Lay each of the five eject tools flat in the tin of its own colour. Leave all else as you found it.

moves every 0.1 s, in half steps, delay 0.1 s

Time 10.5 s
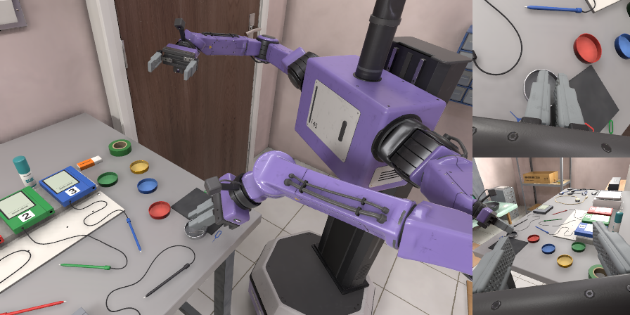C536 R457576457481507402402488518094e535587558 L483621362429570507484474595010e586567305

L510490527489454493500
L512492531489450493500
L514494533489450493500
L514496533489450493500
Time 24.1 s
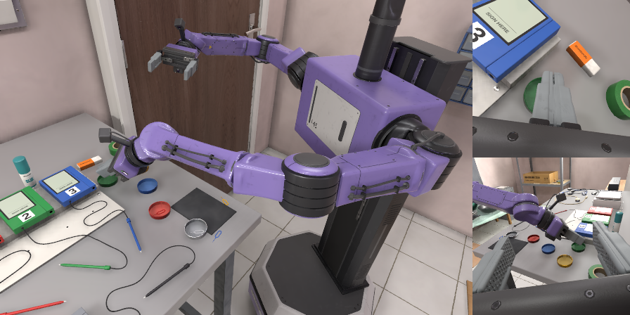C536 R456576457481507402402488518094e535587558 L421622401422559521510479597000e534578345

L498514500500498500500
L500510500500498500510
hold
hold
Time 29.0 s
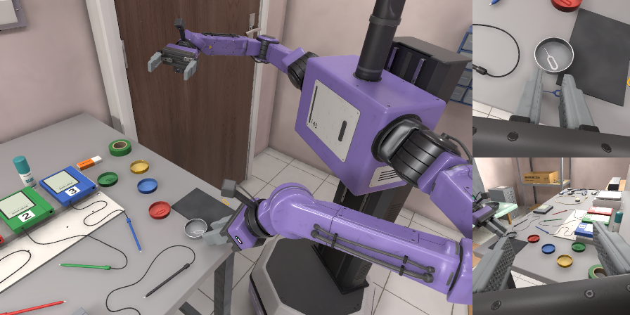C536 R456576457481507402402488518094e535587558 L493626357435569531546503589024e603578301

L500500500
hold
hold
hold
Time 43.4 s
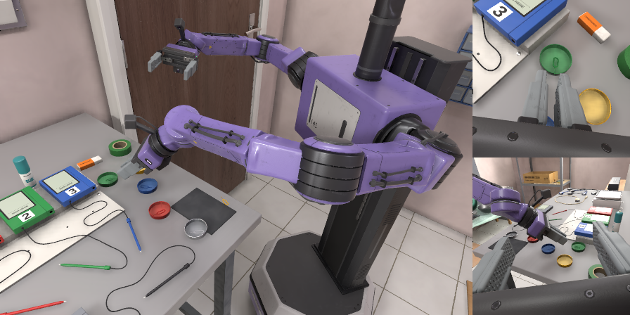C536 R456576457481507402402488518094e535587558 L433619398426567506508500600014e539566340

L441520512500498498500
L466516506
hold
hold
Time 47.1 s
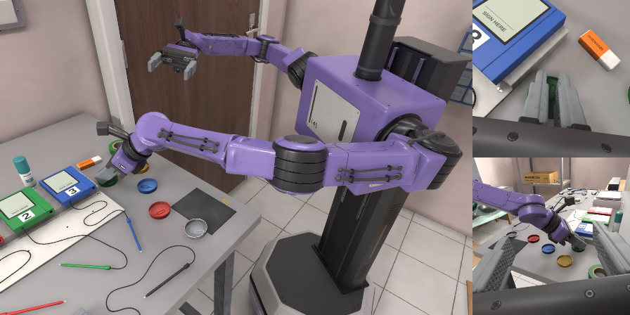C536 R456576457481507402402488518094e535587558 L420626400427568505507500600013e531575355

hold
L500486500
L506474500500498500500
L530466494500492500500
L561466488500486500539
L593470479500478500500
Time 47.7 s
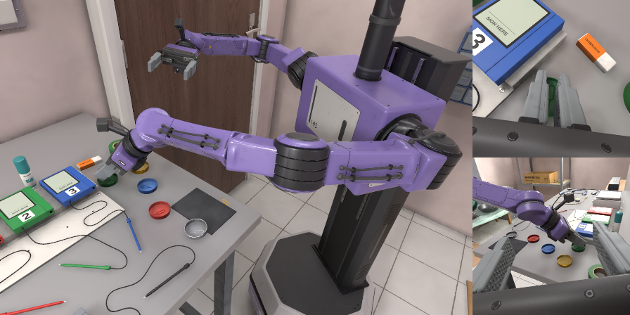C536 R456576457481507402402488518094e535587558 L421623400427568504506500600013e531573354

L616474474502472500500
L630480471502470500500
L636486470502468498500
L638492470502468498500
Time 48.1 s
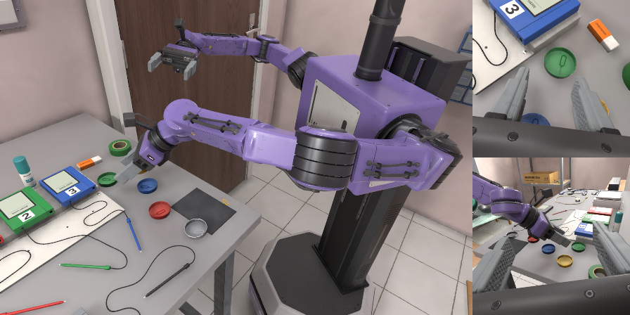C536 R456576457481507402402488518094e535587558 L438618397427568495492499600052e538562343

L638496468502468498500
L638500468502468498500
L638502468502466498500
L638506470502466498500
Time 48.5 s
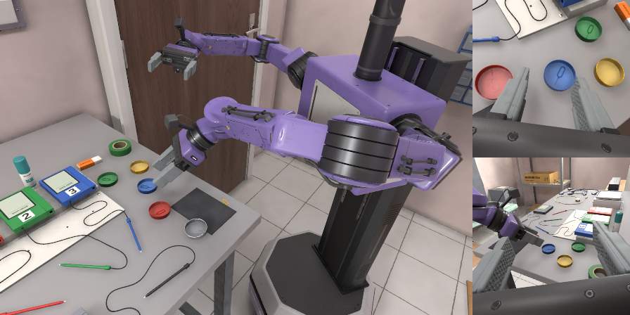C536 R456576457481507402402488518094e535587558 L460617392429568483475497597052e546554336

L638510470500466498500
L630516473500468496500
L620520473500472496500
L597524479500476498500
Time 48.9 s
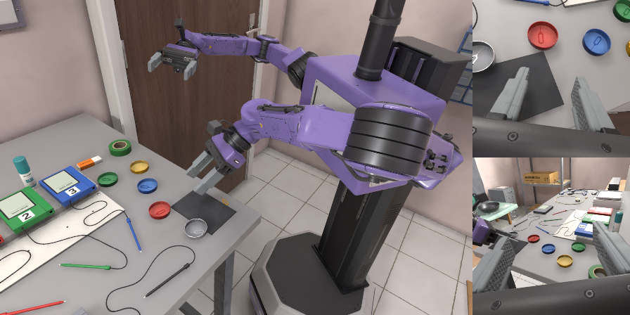C536 R457576457481507402402488518094e535587558 L483618388433569471458496591052e552548333

L571528483500480498500
L541522489
L520514495
hold
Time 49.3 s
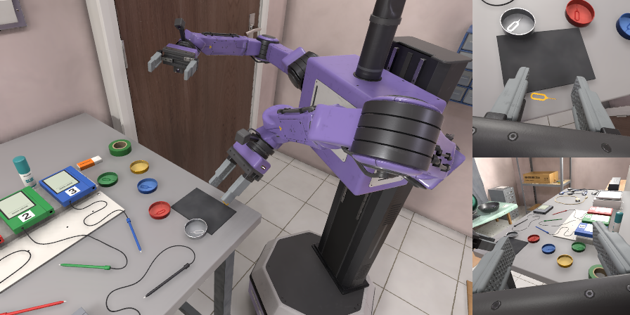C536 R457576457481507402402488518094e535587558 L496622385437569464448497585052e554546333

hold
hold
hold
L500502502500500500472
L498504506
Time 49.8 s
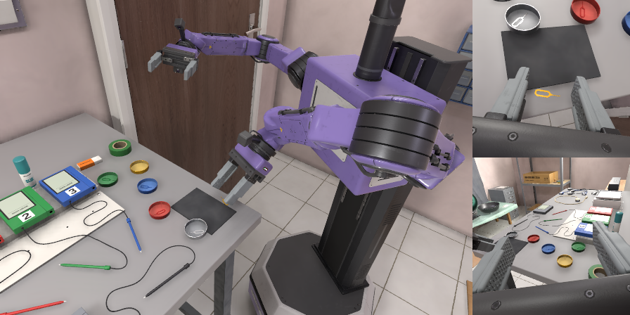C536 R456576457481507402402488518094e535587558 L497623384438569463447497585052e553546333

L497504510502500500500
L495506512
L493506511
L494510506
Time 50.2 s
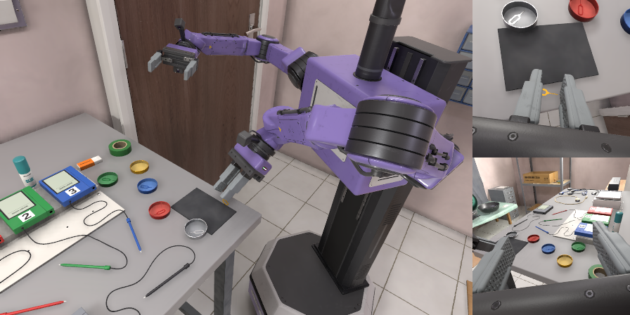C536 R456576457481507402402488518094e535587558 L497623386438570464447496585024e552546334

L496512504500502500500
L500514502
L500514500
L502514500
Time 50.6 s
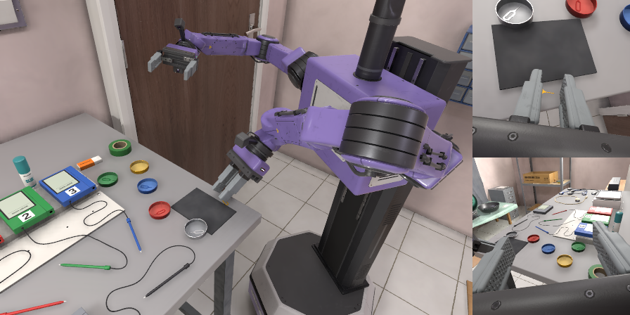C536 R456576457481507402402488518094e535587558 L496625387438570464447496585024e551547335

hold
L500500500
hold
hold
hold
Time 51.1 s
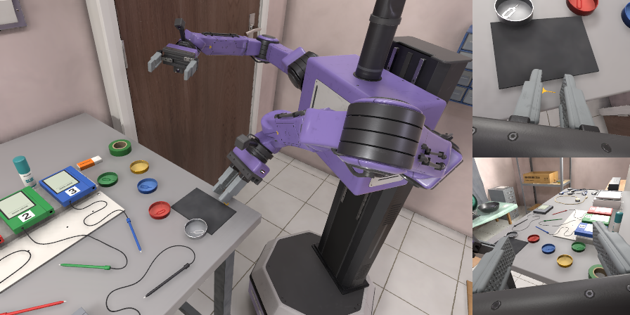C536 R456576457481507402402488518094e535587558 L496626387438570464447497585024e550548335

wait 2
L498502504
L495502510500506500500
L491502521500518500500
L488502529502530502500
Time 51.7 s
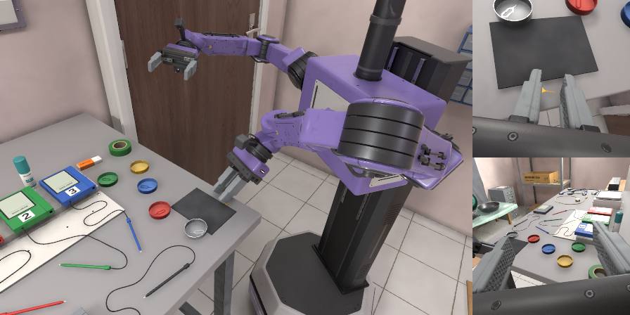C536 R457576457481507402402488518094e535587558 L496626387437570465449497586025e550548336

L486502533502538502500
L486502533502542502500
L486502533500544502500
L488502533500544502500
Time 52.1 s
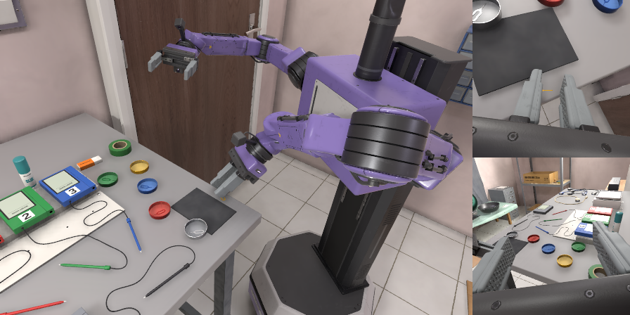C536 R457576457481507402402488518094e535587558 L494626393431569479468496595025e551549333

L490502529500544502500
L495502520502546500500
L499502512502546500500
L502502506502546500500
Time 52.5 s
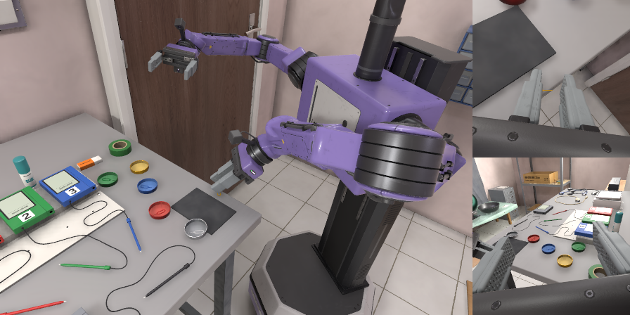C536 R457576457481507402402488518094e535587558 L492626397427569495489497599025e554552327

L504502504500546500500
L506504502500546496500
L506502502500544496500
L506502502502544498500
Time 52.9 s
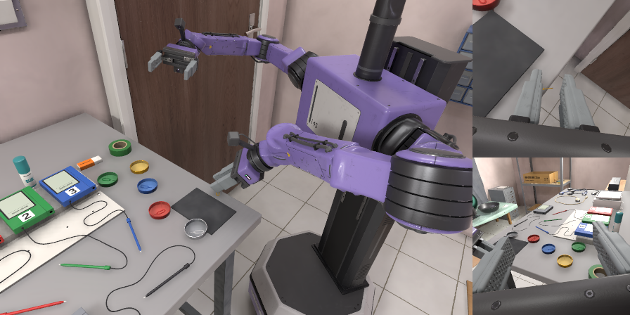C536 R457576457481507402402488518094e535587558 L493626398430569516519497598024e562556319

L508502501502544500500
L508502499502546502500
L508504499502546502500
L508504499502546500500
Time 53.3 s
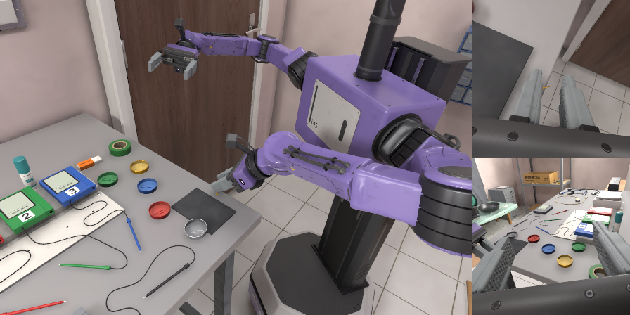C536 R457576457481507402402488518094e535587558 L495626398436569534544496590024e570558313

L508504499500544498500
L506504498500544498500
L506504500500542498500
L506502502500538500500e504494502
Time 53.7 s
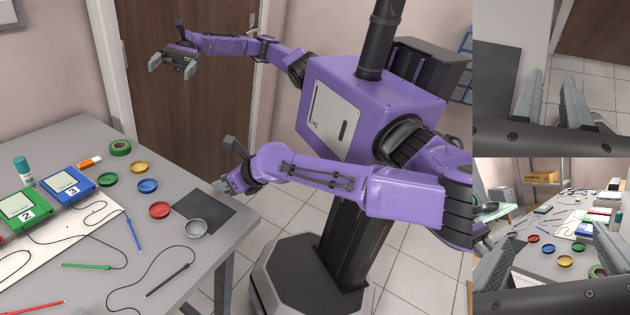C536 R457576457481507402402488518094e535587558 L496626398447569549566496575024e574556312

L504500506500526500500
L505500510
hold
hold
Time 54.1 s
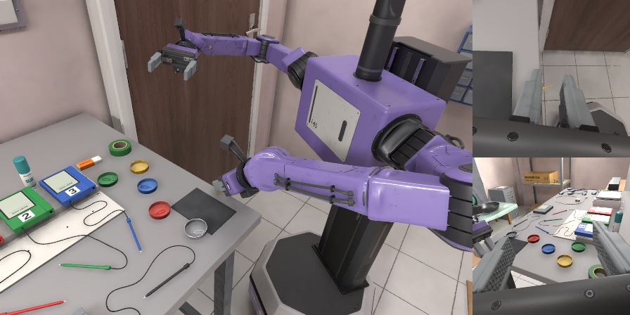C536 R456576457481507402402488518094e535587558 L497626399454569556576497565024e575555312

L500494502
L498488498
L498480498
L500478498
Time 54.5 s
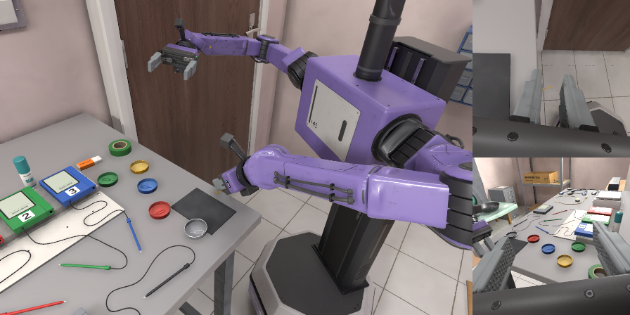C536 R456576457481507402402488518094e535587558 L497625399455569556576496565024e575555312

L500484500
hold
hold
hold
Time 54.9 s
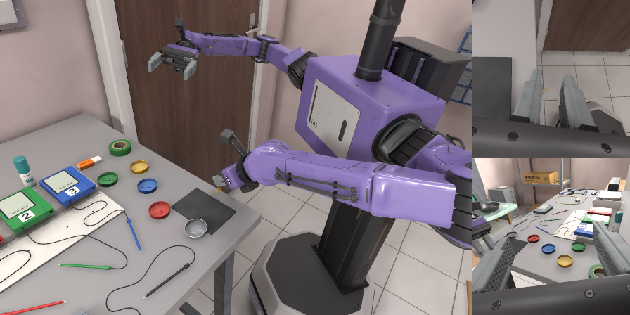C536 R456576457481507402402488518094e535587558 L497623399455569556576496565024e576555312

hold
L498498498500484500512
L498498496498470498500
L498498496498458498500
L500496498498452498500
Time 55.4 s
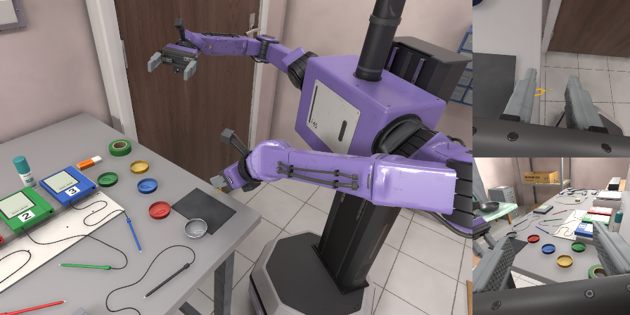C536 R456576457481507402402488518094e535587558 L496622399450570551569496572036e576551314

L498496496500450498500
L496492496500448500500
L496494496500448500500
L496494496500448502500
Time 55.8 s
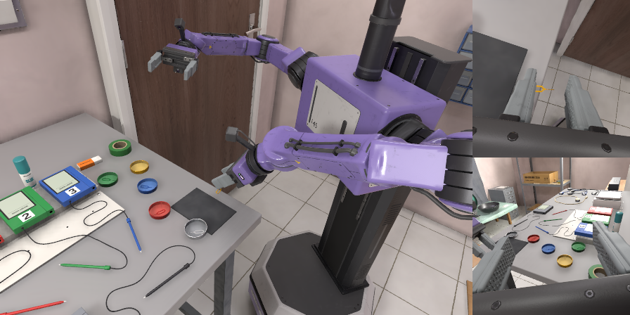C536 R456576457481507402402488518094e535587558 L496622398439571535546496589036e574547317

L496494496500448502500
L496496498500448500500
L498498498500450500500
L498498498498450498500
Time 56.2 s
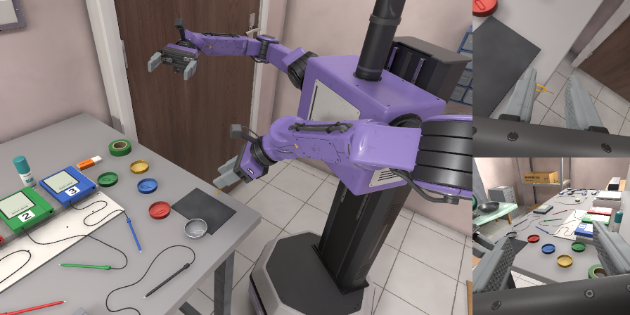C536 R456576457481507402402488518094e535587558 L496621398431571518522496598036e568545321

L498500498498450498500
L498502498498450498500
L498502498498450500500
L500504496498450500500
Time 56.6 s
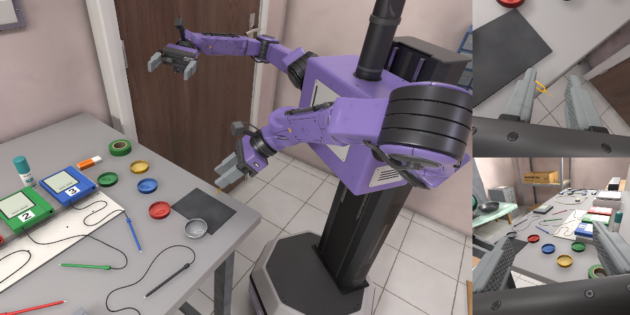C536 R456576457481507402402488518094e535587558 L495621398430571495489497599036e560540331

L500502496498448500500
L500504496498448498500e465484573
L500504498498450498500
L502504498498450498500
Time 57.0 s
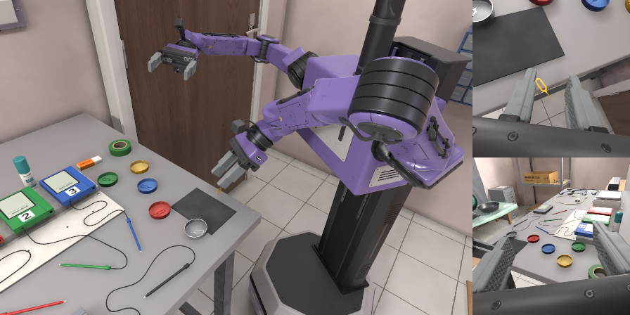C536 R456576457481507402402488518094e535587558 L495622397435572474461498592036e554538342

L502504498498450500500
L502504498500450500500
L502504498500450500500
L504504498500450498500
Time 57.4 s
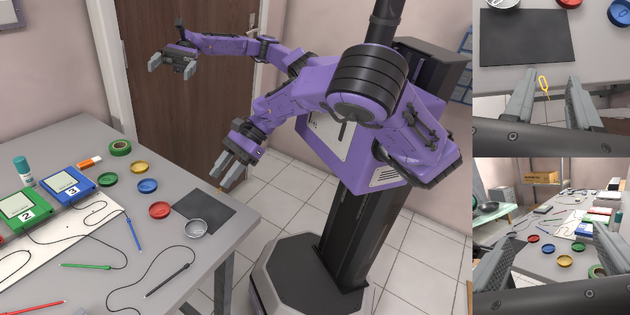C536 R456576457481507402402488518094e535587558 L495623397444572458439498579036e549537353

L504504498498450498500
L504504498498450498500
L504502498498450498500
L504502498500454500500
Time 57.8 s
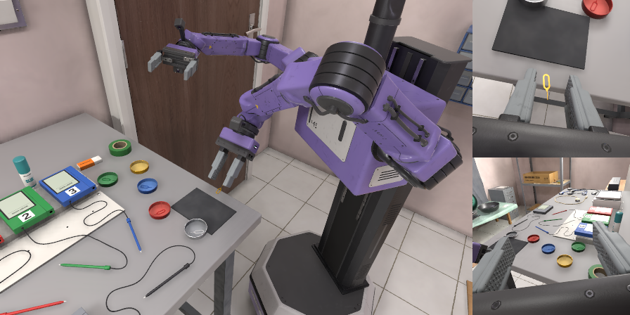C536 R456576457481507402402488518094e535587558 L495623396459572444419499558036e545539361

L504500500500468500500
L502500500
hold
hold
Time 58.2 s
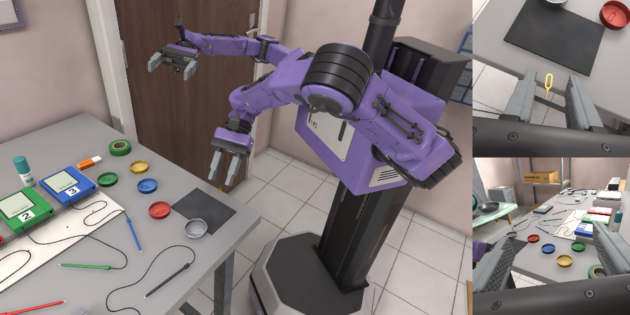C536 R456576457481507402402488518094e535587558 L496623396472572436409500540036e542541366

hold
L500502500500500500477
L502506500
L502512502
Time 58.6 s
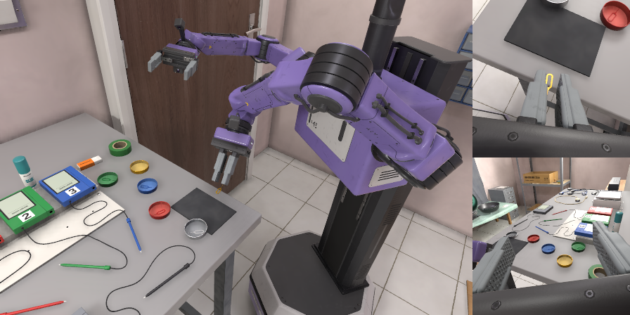C536 R456576457481507402402488518094e535587558 L496624396472572436408500540013e542541366

L502514502
L502514500
L500514500
L500514500
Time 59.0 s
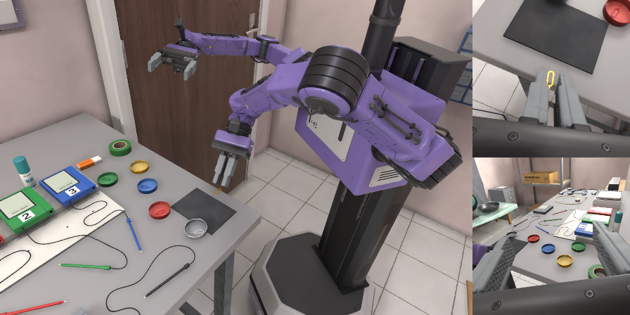C536 R456576457481507402402488518094e535587558 L496626396472572436408500540013e542542366

hold
hold
hold
L502500498500500500487
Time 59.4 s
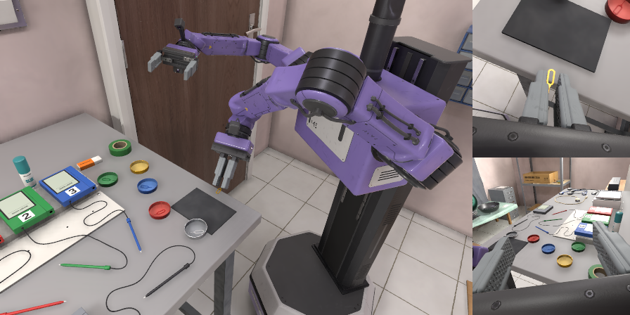C536 R456576457481507402402488518094e535587558 L496627396472572436408500540013e541543367

hold
hold
hold
hold
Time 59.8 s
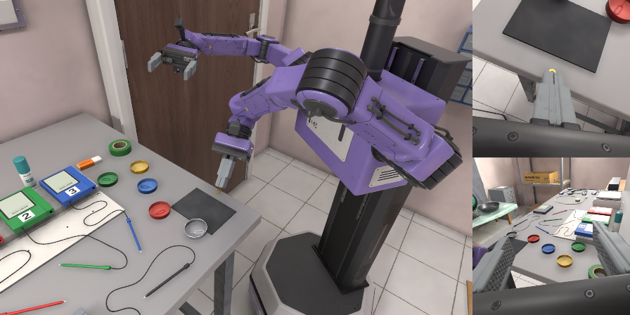C536 R456576457481507402402488518094e535587558 L496627396472572436408500540000e541543367

hold
L500494500
L500488500
L500480500
L496474502500502500500
L473466510498516502500
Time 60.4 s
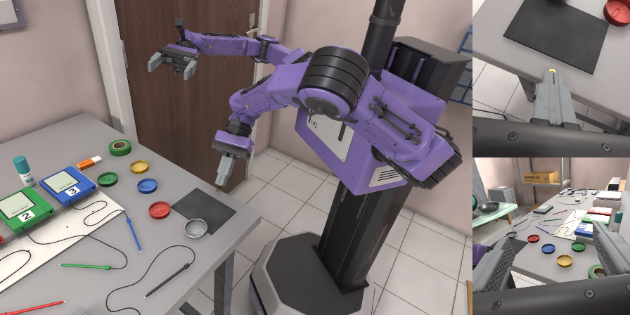C536 R456576457481507402402488518094e535587558 L496625396472572436408500540000e541542366

L441462520496530504500
L408464531494542504500
L384470538494548504500
L371478543494550506500e485516521
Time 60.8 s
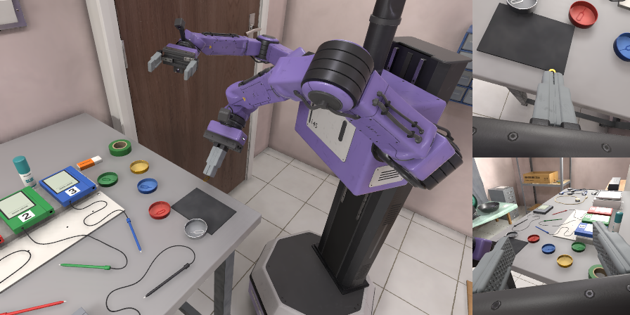C536 R457576457481507402402488518094e535587558 L486619400461570440416499554000e543540367

L365484546494550506500e481524521
L363490546496550506500
L365498546496550506500
L371506543497552508500
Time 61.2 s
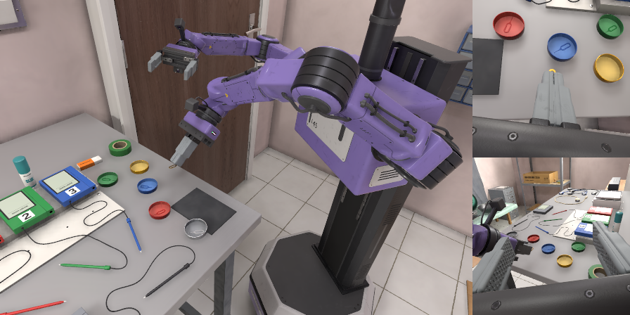C536 R456576457481507402402488518094e535587558 L464617407444567452434499575000e540544371

L383512541495552508500
L404520535495550508500
L430524527496546506500
L459520517498534504500
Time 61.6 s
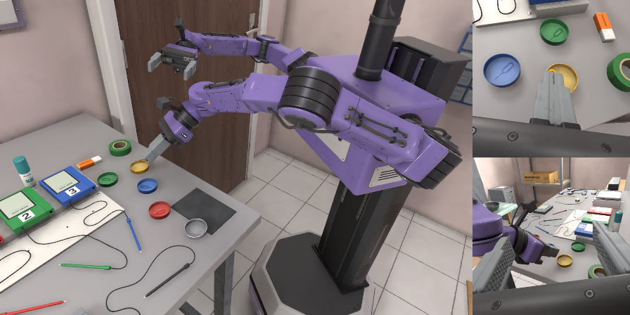C536 R456576457481507402402488518094e535587558 L445619413430564467458500591000e535552372

hold
hold
hold
hold
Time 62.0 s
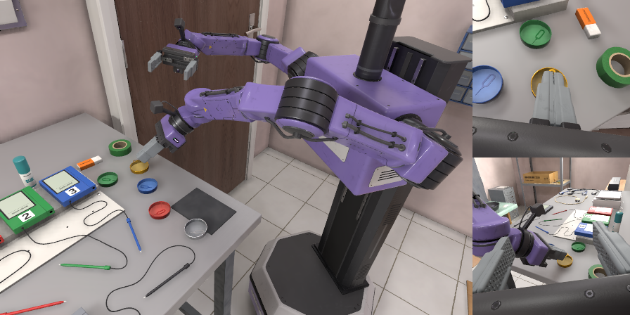C536 R456576457481507402402488518094e535587558 L442621415426563475468500595000e534555370

hold
L496508498500500502500
L492516497500502502500
L492524497
L494526498
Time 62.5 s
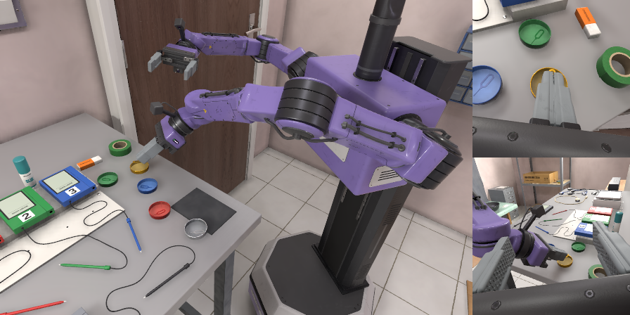C536 R456576457481507402402488518094e535587558 L441622415426562475469500595000e533556370

L498520500
L500512500500500500510
hold
hold
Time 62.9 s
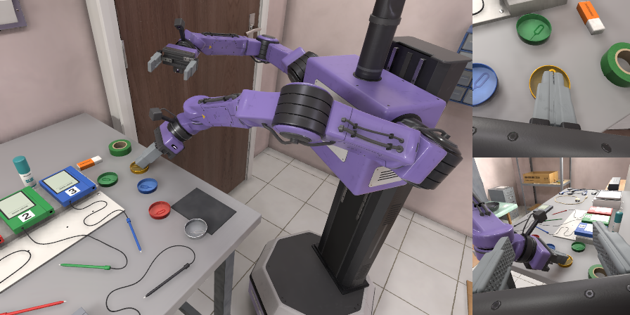C536 R456576457481507402402488518094e535587558 L440625414425562476469500595002e533558370

hold
hold
hold
L500488500
L502472500
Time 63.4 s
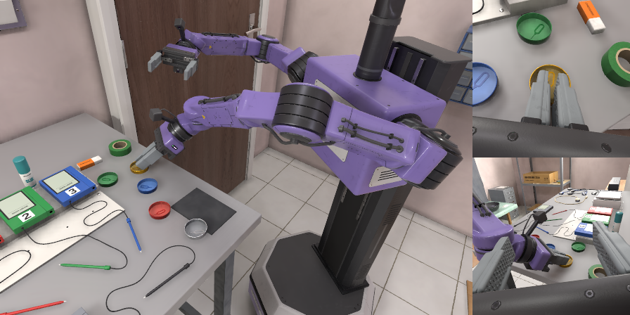C536 R456576457481507402402488518094e535587558 L440626414425562476469500595010e533558370

L504446500500510500500
L512426499500520498500
L524410494500528498500
L535400491500532498540
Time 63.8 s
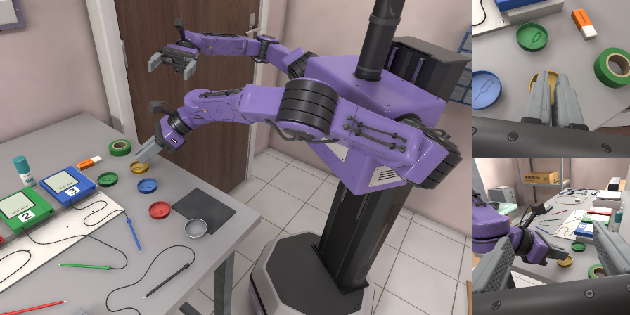C536 R456576457481507402402488518094e535587558 L441619415425562479473500596010e534554367

L547398489500536498540
L555402488500536498540e558446418
L551418488502532498540
L543440491502524498540
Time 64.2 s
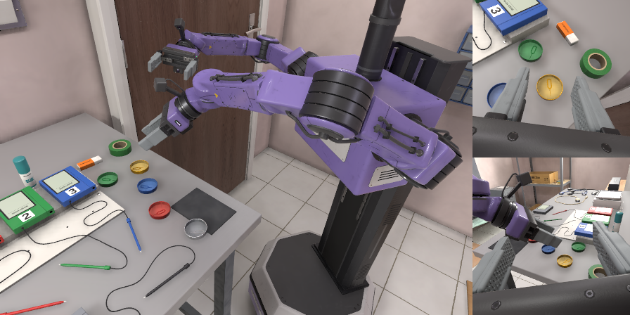C536 R456576457481507402402488518094e535587558 L447604413423563492490500599052e542545354

L526464494500514498513
hold
hold
hold
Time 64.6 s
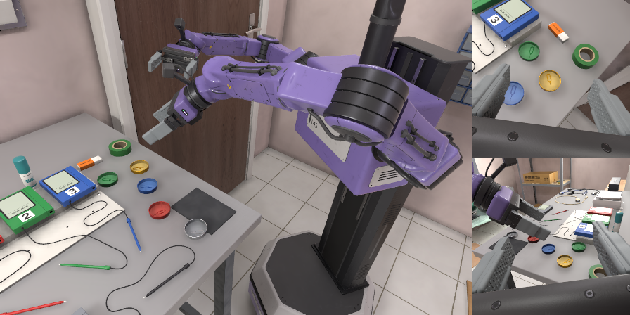C536 R457576457481507402402488518094e535587558 L454594412423564502503500600094e548542347

hold
L502500500
hold
hold
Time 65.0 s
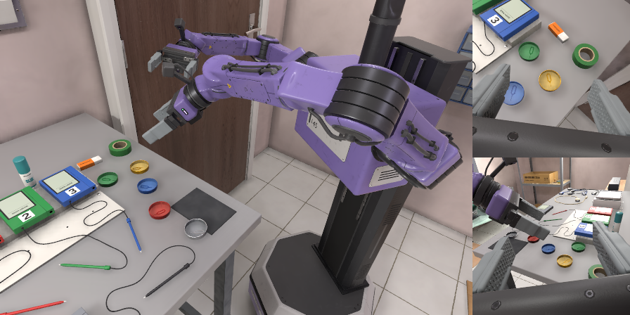C536 R456576457481507402402488518094e535587558 L454594412423564502503500600094e548542347

L500500500
hold
hold
hold
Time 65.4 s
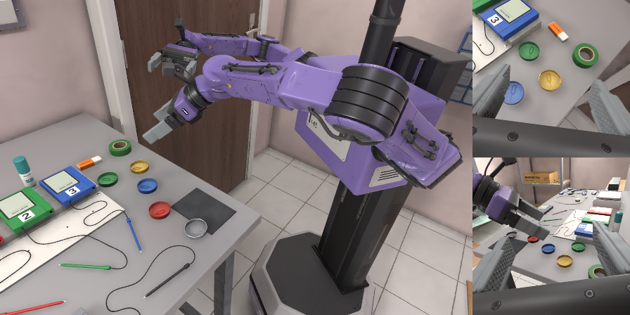C536 R456576457481507402402488518094e535587558 L454594412423564502503501600094e548542347

done
